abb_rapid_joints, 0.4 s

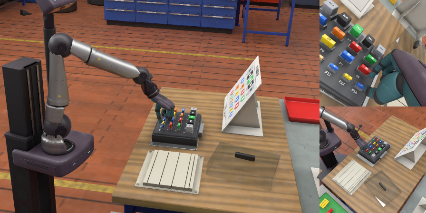R joints -50 6 -14 108 -17 33 30, 446 258 95, -2 -2 -100, 95 30 -3, 9, tips 15 29 124, 16 62 125, 7 44 68, -10 41 60, -22 40 54. Torso joints 548. Base. Camera 1056 -1339 935, -34 85 -41, 92 38 3
MoveAbsJ [-49.6,6.2,-14.2,107.9,-17.2,33.5,29.9], vmax, fine, tool0;
g_MoveTo 8.6;
Set_thumb [15.1,29.4,124.3];
Set_index [15.7,62.2,125.0];
Set_middle [6.7,43.8,67.6];
Set_ring [-9.7,41.2,60.3];
Set_little [-21.7,40.2,54.3];
Set_torso [548.1];
Set_base [0.0,0.0,0.0];

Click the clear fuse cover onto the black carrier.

MoveAbsJ [-29.6,12.6,-7.3,98.8,17.0,34.8,-25.1], vmax, fine, tool0;
g_MoveTo 8.0;
Set_thumb [14.6,30.0,124.5];
Set_index [15.5,62.8,125.0];
Set_middle [6.7,43.5,71.7];
Set_ring [-9.7,41.2,64.3];
Set_little [-21.5,39.8,58.8];
